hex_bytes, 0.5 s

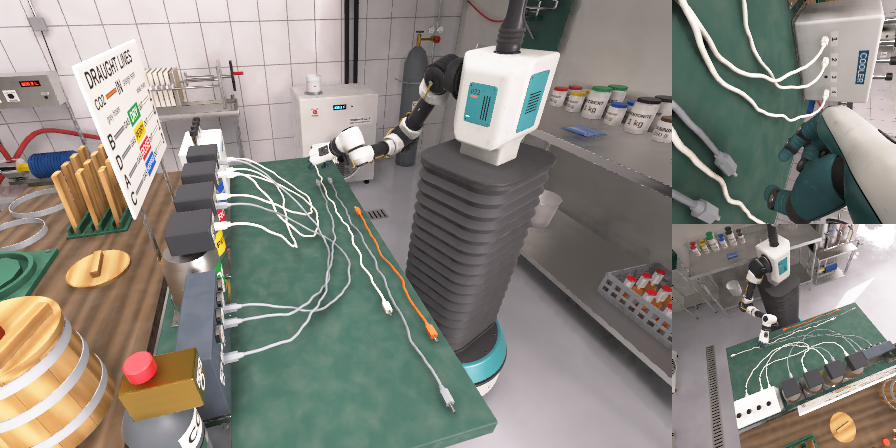R -76 560 1233, -14 72 68, -98 0 -20, 15, tips 14 26 124, 15 68 125, 6 43 74, -10 40 66, -21 39 60. Base. Camera 1444, 0 56 83, 100 1 0

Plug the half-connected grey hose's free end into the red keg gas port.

96080588D7EB8007E8E8280483D8008027BB802800800800800800800800800800800800800
